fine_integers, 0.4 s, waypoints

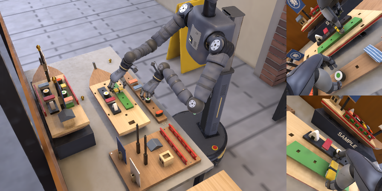R 611 4 92, -1 0 -100, 98 22 -1, 63, tips 15 8 125, 24 86 126, 7 86 125, -10 43 56, -22 42 50. L 438 78 46, 0 0 -100, -97 -22 0, 42, tips 15 -18 125, 24 -75 126, 7 -76 125, -10 -40 66, -21 -39 60. Base. Camera 803 1298 1205, -20 -72 -67, -96 28 -1
61114,365,9183,-19514,-24442,74,6279,1480,777,12468,2370,8556,12563,660,8556,12496,-998,4300,5574,-2195,4194,5041,43757,7769,4635,24570,-19546,-36,4227,1504,-1813,12456,2379,-7528,12552,662,-7551,12516,-994,-4042,6624,-2090,-3871,5974,0,0,0

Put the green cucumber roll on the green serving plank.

60797,-71,11871,-19512,-24442,77,6647,1473,576,12465,2370,8756,12563,657,8661,12498,-994,3958,6110,-2100,3973,5672,43735,7692,3123,24571,-19546,-36,4244,1530,-1844,12420,2375,-7575,12626,658,-7523,12522,-1001,-4064,6620,-2114,-3915,5941,3,0,1
